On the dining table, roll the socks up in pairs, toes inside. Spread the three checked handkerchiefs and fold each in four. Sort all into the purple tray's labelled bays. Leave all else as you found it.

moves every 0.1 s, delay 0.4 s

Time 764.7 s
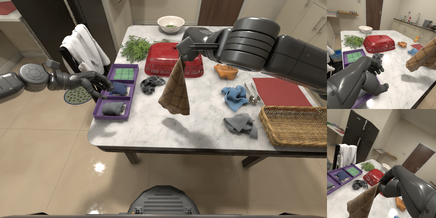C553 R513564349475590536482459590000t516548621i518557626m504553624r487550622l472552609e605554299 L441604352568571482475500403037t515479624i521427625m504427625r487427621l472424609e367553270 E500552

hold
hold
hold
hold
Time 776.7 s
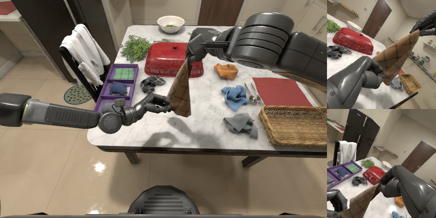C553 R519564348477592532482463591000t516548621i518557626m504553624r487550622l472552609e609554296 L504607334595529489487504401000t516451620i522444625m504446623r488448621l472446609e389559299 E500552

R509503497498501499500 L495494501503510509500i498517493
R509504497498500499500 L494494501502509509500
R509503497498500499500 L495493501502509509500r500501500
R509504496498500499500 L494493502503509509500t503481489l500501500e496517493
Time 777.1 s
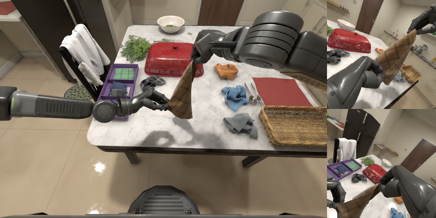C553 R523566347478593529482467593000t516548621i518557626m504553624r487550622l472552609e612554292 L501605334588542477472505404000t516450620i522443625m504445623r488448621l472446609e386555296 E500552

R509504496498501499500 L495492501503509508500e500509498
R509505496498501499500 L495493500502510508500
R508505497498500499500 L496492500502509509500
R508505497498500499500e506498493 L496492500503504510500
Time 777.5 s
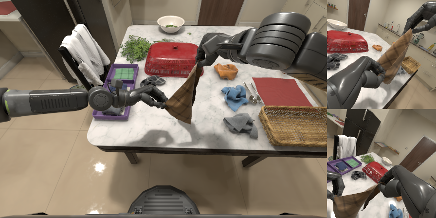C553 R527568346479594527482469593000t516548621i518557626m504553624r487550622l472552609e614554290 L498604335579552468461503408000t516450620i523444625m503447624r488448621l472446609e384559294 E500552

R508505496498500499500e505497493 L496491500505498510500
R508505495498501499500 L496491499506495510500
R508506496498501499500 L496490499507494510500m501505498
R507507496498500499500 L497491499506494511500
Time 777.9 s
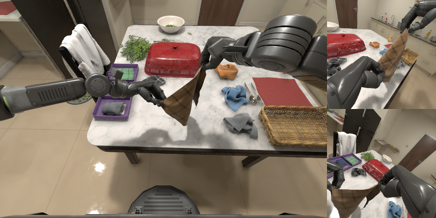C553 R530570345481595524482472594000t516548621i518557626m504553624r487550622l472552609e617554287 L496601335567562460449501414000t516449620i524444625m503447624r488449621l472447609e384560294 E500552

R506507496498500499500 L497491499506493511500i496517493
R506506496498500499500 L497491500506493510500
R506506496498501499500 L498490500507493510500
R505507496498501499500 L498490500506494510500
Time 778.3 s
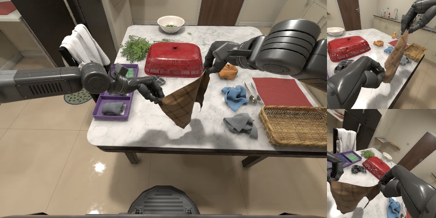C553 R534573344482596522483475595000t516548621i518557626m504553624r487550622l472552609e619554284 L494599336559574469453501412000t516449620i524444625m504447624r488449621l472447609e384548295 E500552

R505508496498500499500 L498489500506494510500
R505508496498500499500 L499490500506494511500
R505508495498500499500 L500490500507493511500
R504508495498500499500 L500490500507493510500m501505498
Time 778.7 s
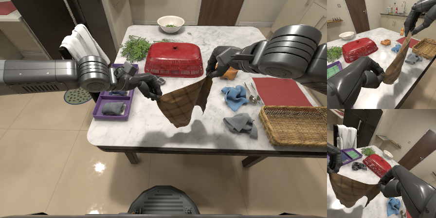C553 R537576342484597519483479596000t516548621i518557626m504553624r487550622l472552609e621555282 L492595336548586483462503407000t514449620i520443625m504447624r488449621l472447609e386541297 E500552

R503507496498501499500 L500489500506493510500e516483509
R503507496498501499500 L500490500506494511500e517480509
R503508496498500499500 L501490500506494511500i500519492
R503509495498500499500 L501490500506494511500r500501500
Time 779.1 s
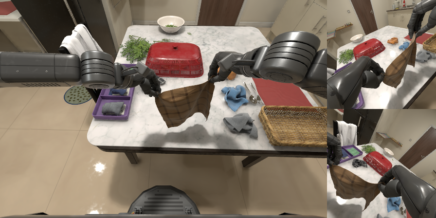C553 R539580341485598516483482597000t516548621i518557626m504553624r487550622l472552609e622556279 L491592337536593495471506405000t515449620i520443626m504447624r488449621l472447609e390537299 E500552

R502508495498500499500 L502489500506494510500t503481490
R501505496 L501493500505495507500i494515493
L500497499502498503500l500501500
R499499499 Li494516493
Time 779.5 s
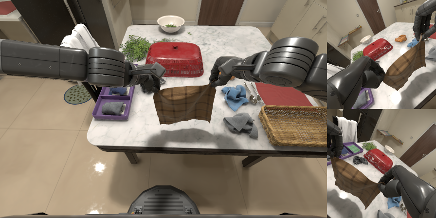C553 R540583339486598513483485597000t516548621i518557626m504553624r487550622l472552609e623556278 L491588338522597506478511403000t516449620i524445625m505448624r488449621l472447609e398529303 E500552

hold
Li498518492
hold
Li500520492
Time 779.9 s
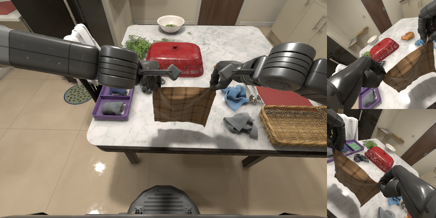C553 R541586338487598512483486598000t516548621i518557626m504553624r487550622l472552609e623557278 L491585339513598512482514403000t515448620i522444626m504448623r488450621l472448609e402526305 E500552

hold
Lm500505498
Lt501481489i491514493r500501500
hold
